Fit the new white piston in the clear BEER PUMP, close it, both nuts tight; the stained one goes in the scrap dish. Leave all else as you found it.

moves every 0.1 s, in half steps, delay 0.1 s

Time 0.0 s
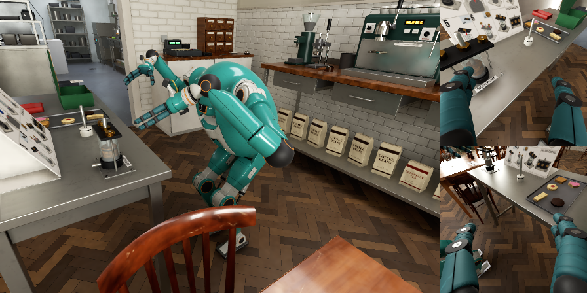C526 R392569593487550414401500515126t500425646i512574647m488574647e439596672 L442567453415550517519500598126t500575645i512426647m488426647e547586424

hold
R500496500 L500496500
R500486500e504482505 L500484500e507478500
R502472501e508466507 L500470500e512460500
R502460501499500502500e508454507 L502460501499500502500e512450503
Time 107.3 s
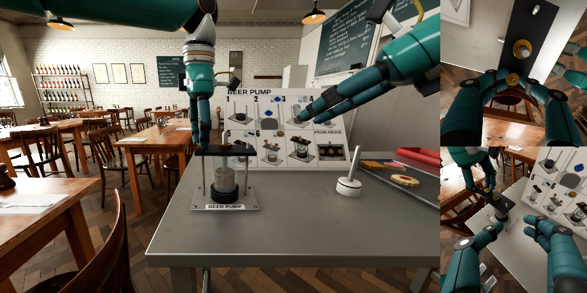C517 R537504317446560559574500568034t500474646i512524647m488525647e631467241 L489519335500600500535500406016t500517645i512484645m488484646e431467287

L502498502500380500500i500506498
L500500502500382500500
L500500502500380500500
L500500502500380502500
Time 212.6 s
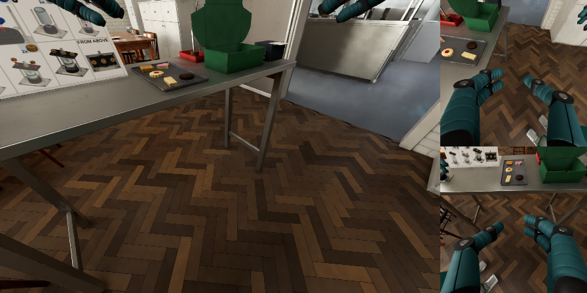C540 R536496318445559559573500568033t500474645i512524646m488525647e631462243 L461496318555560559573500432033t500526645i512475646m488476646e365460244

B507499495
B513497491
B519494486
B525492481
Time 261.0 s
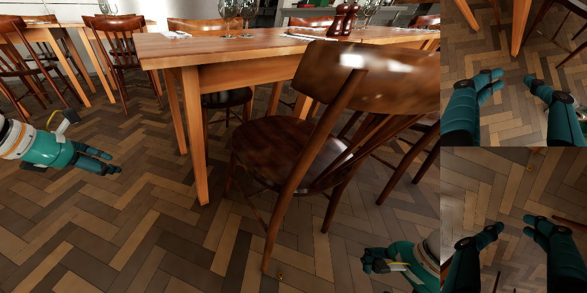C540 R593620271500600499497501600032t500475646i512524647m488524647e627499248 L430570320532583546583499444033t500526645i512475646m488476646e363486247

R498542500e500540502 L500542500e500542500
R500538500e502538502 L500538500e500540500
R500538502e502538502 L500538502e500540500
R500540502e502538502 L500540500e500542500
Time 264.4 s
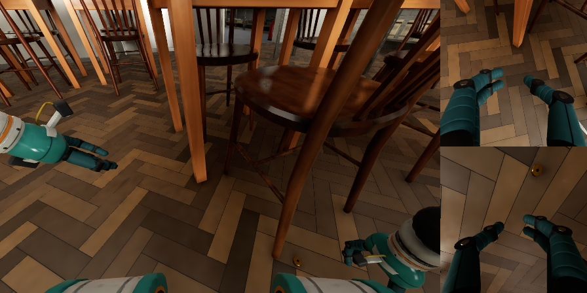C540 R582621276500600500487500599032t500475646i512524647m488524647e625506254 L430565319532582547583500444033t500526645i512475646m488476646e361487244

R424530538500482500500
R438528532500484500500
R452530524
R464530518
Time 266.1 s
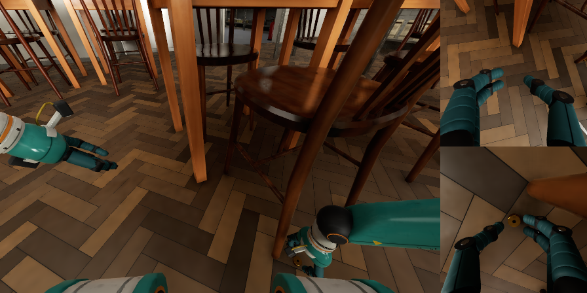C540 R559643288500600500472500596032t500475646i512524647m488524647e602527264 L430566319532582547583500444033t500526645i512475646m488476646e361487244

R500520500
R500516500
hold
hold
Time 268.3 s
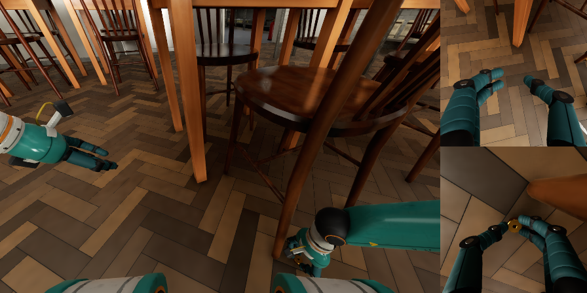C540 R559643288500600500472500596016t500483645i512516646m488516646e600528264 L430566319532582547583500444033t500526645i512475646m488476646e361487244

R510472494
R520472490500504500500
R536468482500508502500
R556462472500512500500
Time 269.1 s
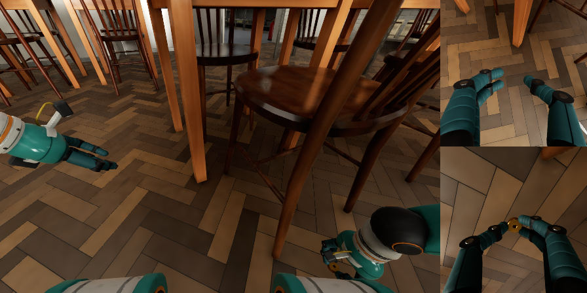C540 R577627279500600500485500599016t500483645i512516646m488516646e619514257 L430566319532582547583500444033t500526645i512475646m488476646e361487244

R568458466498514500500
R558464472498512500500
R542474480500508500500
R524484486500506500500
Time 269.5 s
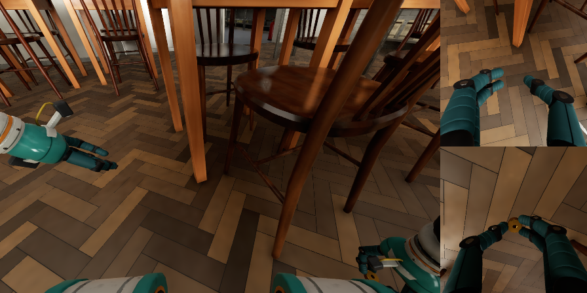C540 R590618272500600500495500600016t500483645i512516646m488516646e629500252 L430566319532582547583500444033t500526645i512475646m488476646e361487244

R512492494
hold
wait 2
R500498500 L500498500
R500494500e500494490 L500494500e502498496
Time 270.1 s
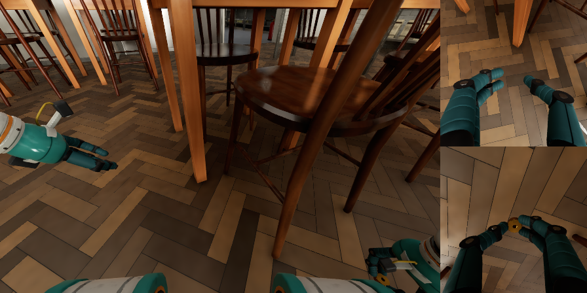C540 R593617271500600500497500600016t500483645i512516646m488516646e631497251 L430566319532582547583500444033t500526645i512475646m488476646e361487244

R500488500e498488488 L500486500e504494492
R500480500e498480492 L500480500e504488490
R500474502502500500500e500474494 L498474500e504482492
R502468502e498468494 L500468500e504474492
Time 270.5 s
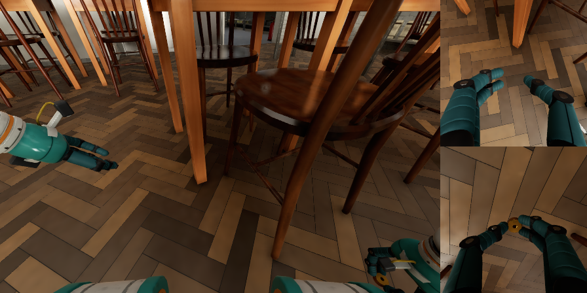C540 R593617272500600500497500600016t500483645i512516646m488516646e631498250 L430566319532582547583500444033t500526645i512475646m488476646e362488243

R500462500e498460492 L500460500e504468492
R500456500e498456492 L500454500e504464492
R500450500e500452494 L500450500e502460492
R500448502e500450494 L500448502502500500500e502458494
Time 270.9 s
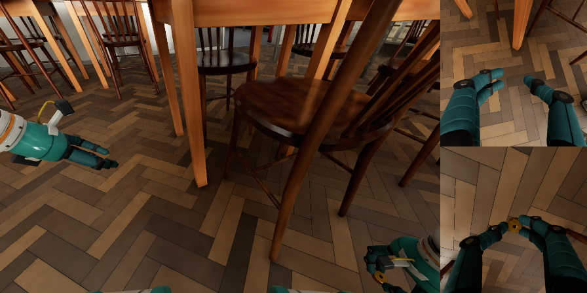C540 R593617273500600501497499600016t500483645i512516646m488516646e630498249 L430565320532582547583500444033t500526645i512475646m488476646e362490242

R500452502e498454494 L500452502e502460494
R500458500e496458494 L500460500e504464494
R498462500e496460494 L500462500e504466496
R498460502e496460494 L500460500e504464496
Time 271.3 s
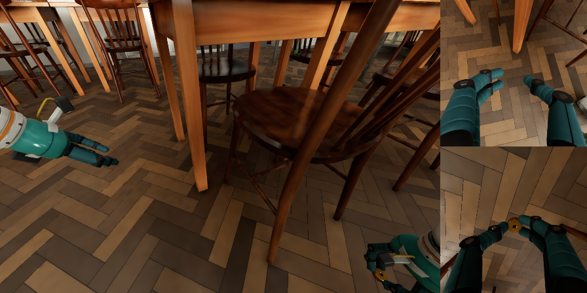C540 R593616273500600501497499600016t500483645i512516646m488516646e630497248 L430564321532582548583500444033t500526645i512475646m488476646e363491241

R500460500e496458494 L500460500e504462496
R502458500e496458494 L500458500e504462496
R500458500e498458494 L500458500e504462496
R500460500e498460496 L500460500e504464496
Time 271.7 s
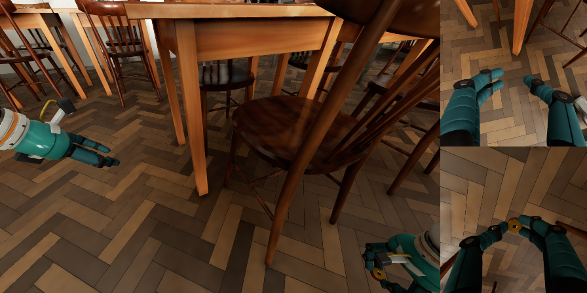C540 R593617274500600501497499600016t500483645i512516646m488516646e629498247 L430565321532582548583500444033t500526645i512475646m488476646e364492241

R500458500e498458496 L500460500e502464498
R500460500e498460496 L500460500e502464498
R500462500e498460496 L500460500e502464498
R500462500e498462496 L500462500e502464498
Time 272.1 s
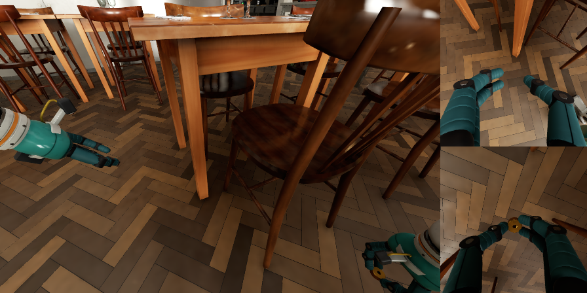C540 R593617274500600501497499600016t500483645i512516646m488516646e629499247 L430565321532582548583500444033t500526645i512475646m488476646e364493240

R500460500e498460496 L500462500e502464498
R500458500e500458498 L500458500e502462498
R500458502e500458498 L500458502e502462498
R500460502e500460498 L500460500e502464498
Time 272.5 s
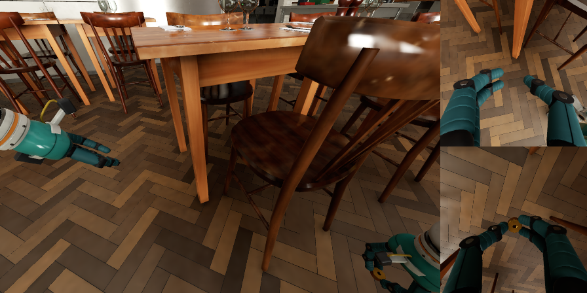C540 R593617274500600501497499600016t500483645i512516646m488516646e628499246 L430565321532582548583500444033t500526645i512475646m488476646e365494239

R500462498e500462496 L500462500e502464498
R500460500e500460496 L500462500e502464498
R500456500e500458498 L500458500e502462498
R500458500e500458498 L500458500e502462498
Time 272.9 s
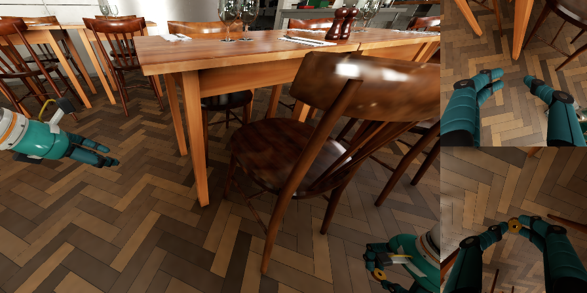C540 R593617274500600501497499600016t500483645i512516646m488516646e628499245 L430565321532582548583500444033t500526645i512475646m488476646e365494238

R500456502e500458498 L500456500e500460498
R500458502e500458498 L500458500e502460498
R500458500e500458496 L500458500e502460498
R500456500e500456496 L500456502e502460498
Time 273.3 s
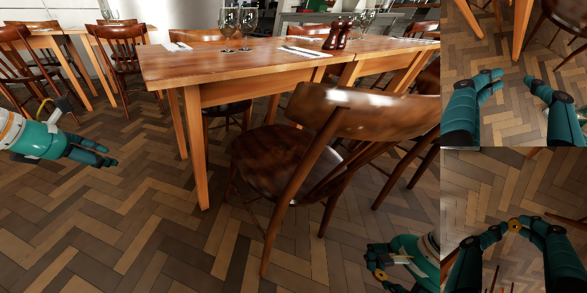C540 R593616273500600501497499600016t500483645i512516646m488516646e628498243 L430564320532582548583500444033t500526645i512475646m488476646e365495237

R500458500e498458496 L498458502e502460498
R500460502e498460496 L500460500e504460496
R500456502502500500500e498456496 L500454500e502458496
R500456504e498456496 L500454502502500500500e504458496
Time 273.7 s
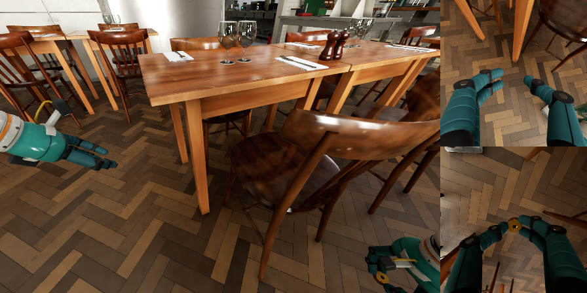C540 R593617272500600501497499600016t500483645i512516646m488516646e628499241 L430565319532582548583500444033t500526645i512475646m488476646e366496235

R500456502e496456496 L500456502e504460496
R500458500e496456496 L500458500e506460496
R500458500e494458494 L500458500e506460496
R498460500e492458494 L500458500e508460496
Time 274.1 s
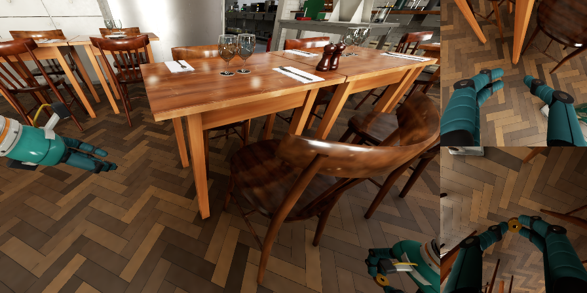C540 R593618271500600502497498600016t500483645i512516646m488516646e627500239 L430565318532581548583501444033t500526645i512475646m488476646e366497233

R500458500e492458492 L500458500e508460494
R500458502e492458492 L500460500e508460494
R500464496e490460490 L500466498e510462494
R500470496e486466490 L500472498e512466492
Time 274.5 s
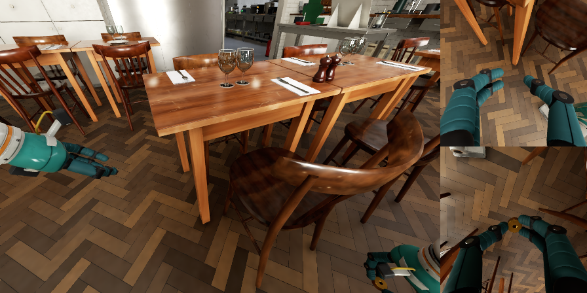C540 R593621270500600502497498600016t500483645i512516646m488516646e625503236 L430568317532581548583501444033t500526645i512475646m488476646e368500230

R500476494498500500500e484472488 L500478498e514472492
R500484494e488480492 L500486496498500502500e512480494
R500492492498500500500e494488496 L502494494e506490498
R500498490t500510497i500490496m500490496e500496498 L500502494496500500500e502496500
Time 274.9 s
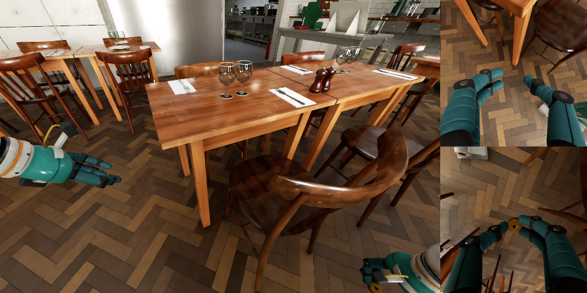C540 R593626269500600501496499600016t500483645i512516646m488516646e622508233 L430575316532582548583501444033t500526645i512475646m488476646e371506228

R498498496498500500500 L500500498
hold
hold
R502480506502504502500 L504480504502500500500
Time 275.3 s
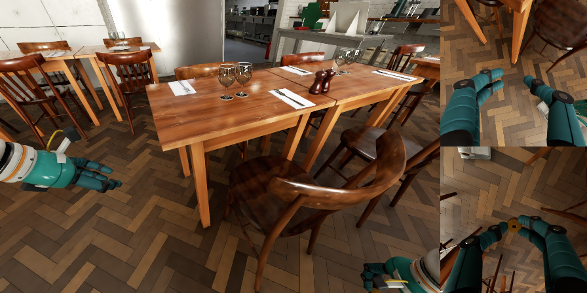C540 R593628266500600499497501600016t500482645i512515646m488515646e622509233 L430576314532583546583500444033t500526645i512475646m488476646e371506228

R506460508502512504500 L510464504504502498500
R508436508502520504500 L518448504506502496500
R508418510504524506500 L520440506506502496500
R512404512504528508500 L522438506506504496500
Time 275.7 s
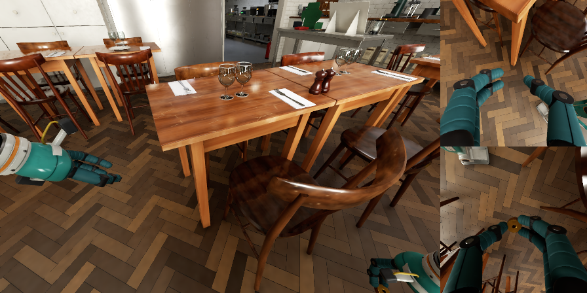C540 R593620267498600500505500600016t500482646i512515646m488515646e626503232 L432570315533581548582500443033t500526645i512475646m488476646e370504228

R512398512502532508500 L522438506506504494500
R512394512502534508500 L522438504506504494500
R512394512504534508500t500512495i500492497m500492497 L522436504506504496500
R512394512504532508500 L522436504506504496500
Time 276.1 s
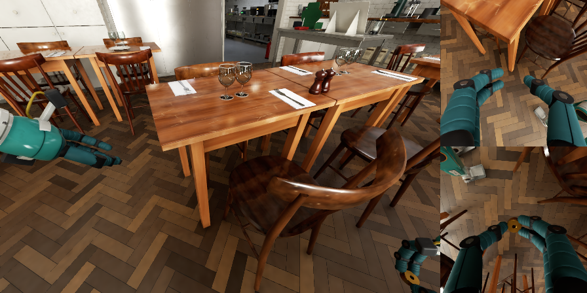C540 R596598270493600504528498596016t500482646i512515646m488515646e634487227 L437557316538578550581499441033t500526645i512475646m488476646e368500229

R510396510504532510500 L522438504506504496500
R510396512502532510500 L522438504506502496500
R508398512502532508500 L522438504506502494500
R500402520504534508500 L522438506506504494500
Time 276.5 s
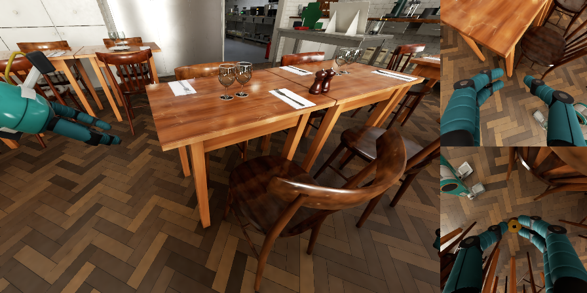C540 R598575272488599509551498586016t500483645i512515646m488515646e638468222 L442543317541574553579500439033t500526645i512475646m488476646e367496231

R492410526504532510500 L522438504506504496500
R480422536510524516500 L522438504506504496500
R470434544520518520500 L522438504506504494500
R456444554526514522500 L522438504506504496500
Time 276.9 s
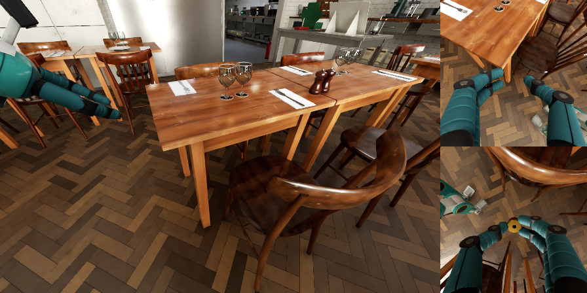C540 R596556278483597517569500572016t500483645i512515646m488515646e638453218 L447530318545570555578500437033t500526645i512475646m488476646e366492234

R446452562528512524500 L522438504506504496500
R440458568528512524500 L522438506506502494500
R436460570528512524500 L522438504506502494500
R436458568528512524500 L522438504506504496500
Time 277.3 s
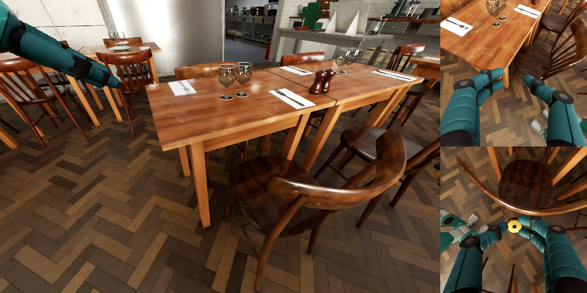C540 R585545292470588538576498565016t500483645i512515646m488515646e638451218 L452516318549566557576500435033t500526645i512475646m488476646e366489237

R436456562528510524500 L522438504506504496500
R436450556524506520500 L522440504506504496500
R436442550518504516500 L522444504506504496500
R438432542512498510500 L516456504504502496500
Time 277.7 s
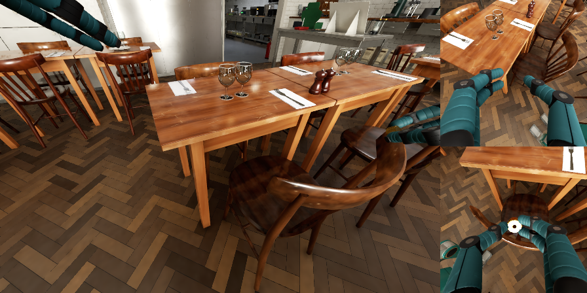C540 R571535306460573556581500559016t500483645i512515646m488515646e638459222 L457503319552562558574500433033t500526645i512475646m488476646e367485242

R438428534508494506500e492504536 L510470502
R436422530506492504500e490500540 L506482502502502498500
R438420526506490504500 L502494500
R438418524506490504500
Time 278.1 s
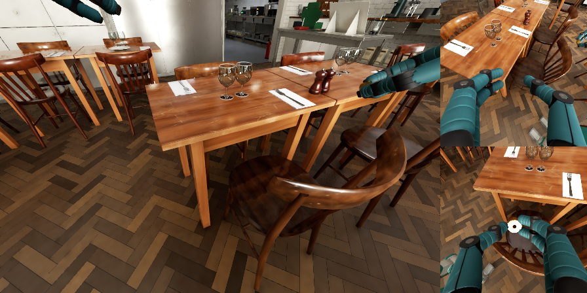C540 R557519314454566559579500561016t500483645i512515646m488515646e636462229 L460495320554560559573500432033t500526645i512475646m488476646e368483245

R438422522504492504500
R444426522504492504500
R454436520504492502500
R466454514504494502500
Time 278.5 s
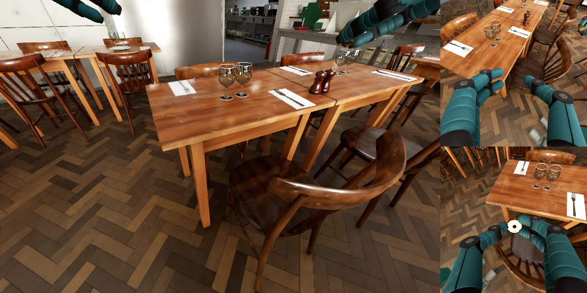C540 R544502319448563558575500566016t500483645i512515646m488515646e633464239 L460496320555560559573500432033t500526645i512475646m488476646e368483245

R478474506
R490488502
hold
hold
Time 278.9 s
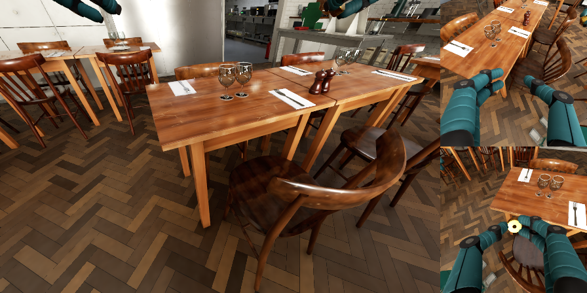C540 R538495321446561558573500568016t500483645i512515646m488515646e631464244 L460495320555560559573500432033t500526645i512475646m488476646e368483245

hold
B501501500
B503503502
B506506506
R498500502 B510510509
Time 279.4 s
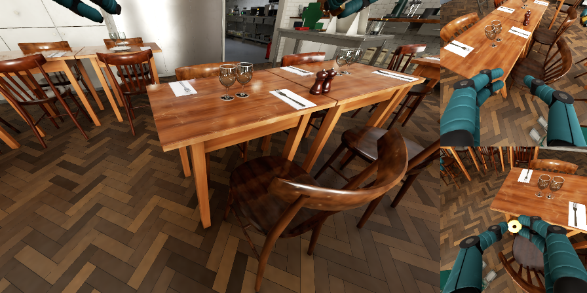C540 R538495321446561558573500568016t500483645i512515646m488515646e631464244 L460495320555560559573500432033t500526645i512475646m488476646e369483245

B514514511
B518517514
B521520517
B523522519
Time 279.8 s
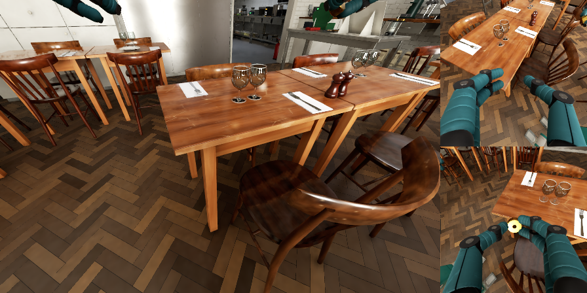C540 R538495321446561558573500568016t500483645i512515646m488515646e632464242 L460495320555560559573500432033t500526645i512475646m488476646e370483244

B526525521
B529528524
B531531526
B533533527
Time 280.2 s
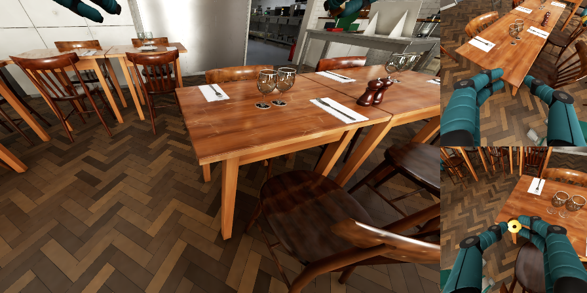C540 R538495321446561558573500568016t500483645i512515646m488515646e633464241 L460495320555560559573500432033t500526645i512475646m488476646e370483244

B535535529
B537536531
B538537532
B539539532
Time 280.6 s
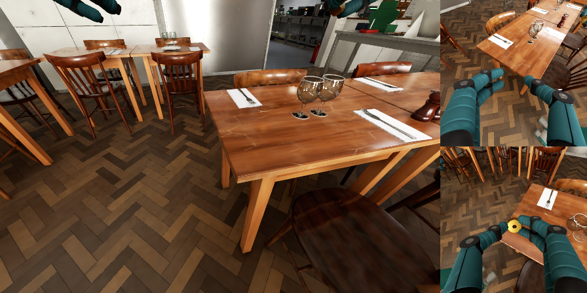C540 R538495321446561558573500568016t500483645i512515646m488515646e633464240 L460495320555560559573500432033t500526645i512475646m488476646e371483244

B540540533
B540540533
B540540534
B541540534
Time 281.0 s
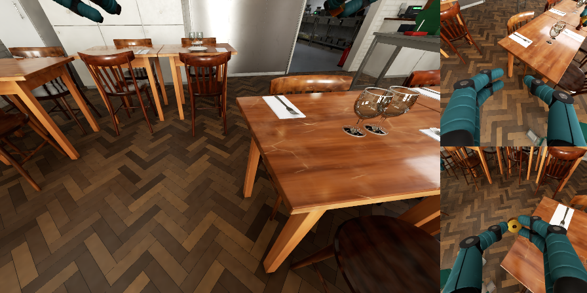C540 R538495321446561558573500568016t500483645i512515646m488515646e633464240 L460495320555560559573500432033t500526645i512475646m488476646e371483244

B540540533
B539539532
B539538532
B537537531
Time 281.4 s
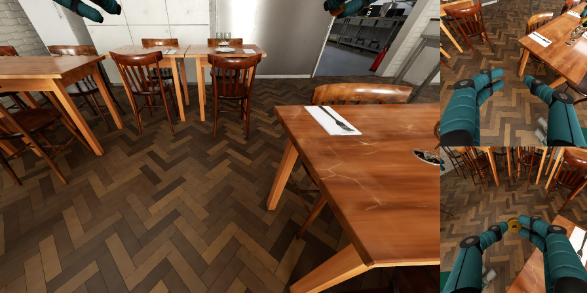C540 R538495321446561558573500568016t500483645i512515646m488515646e633464240 L460495320555560559573500432033t500526645i512475646m488476646e371483244

B535535529
B533533528
B532531526
B529528524
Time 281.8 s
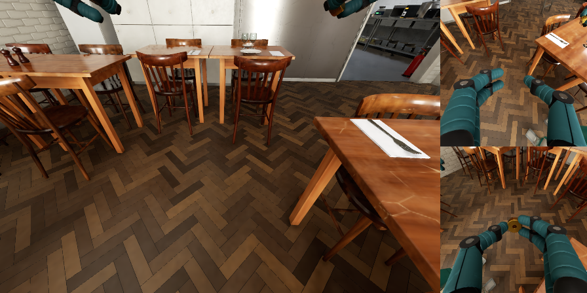C540 R538495321446561558573500568016t500483645i512515646m488515646e633464241 L460495320555560559573500432033t500526645i512475646m488476646e371483244

B527526522
B524523519
B521520517
B517517515
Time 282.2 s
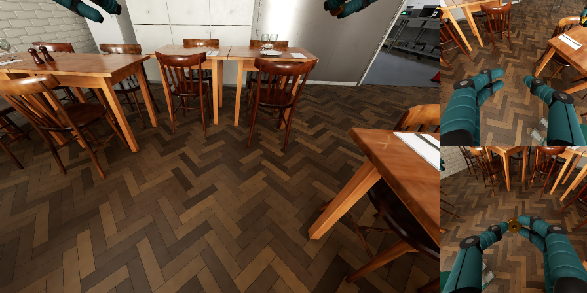C540 R538495321446561558573500568016t500483645i512515646m488515646e632464242 L460496320555560559573500432033t500526645i512475646m488476646e370483244

B514514512
R502498498 B511510509
B508507506
B504504503
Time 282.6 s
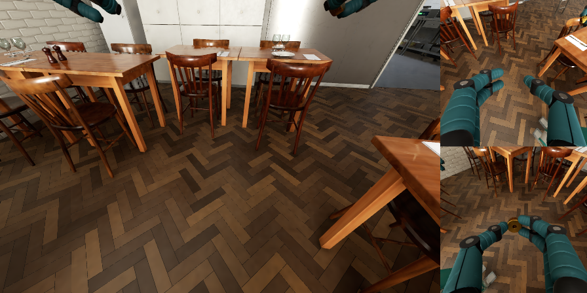C540 R538495321446561558573500568016t500483645i512515646m488515646e631464243 L460496320555559559573500432033t500526645i512475646m488476646e369483244

B503502500
B507501498
B514502495
B522503492
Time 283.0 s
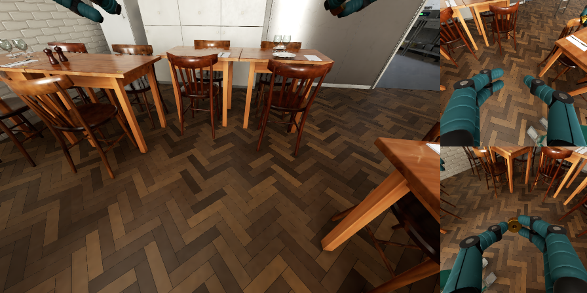C540 R538495321446561558573499568016t500483645i512515646m488515646e631464244 L460495320555559559573501432033t500526645i512475646m488476646e368483244

B530505490
B537506488
B543507485
B549507483
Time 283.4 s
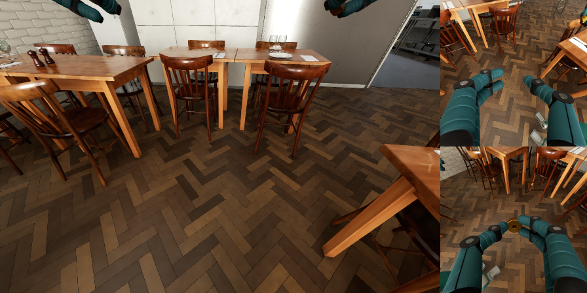C540 R538495321446561558573500568016t500483645i512515646m488515646e631464243 L460495320555559559573500432033t500526645i512475646m488476646e369483242

B554508481
B559509479
B563509478
B566510478
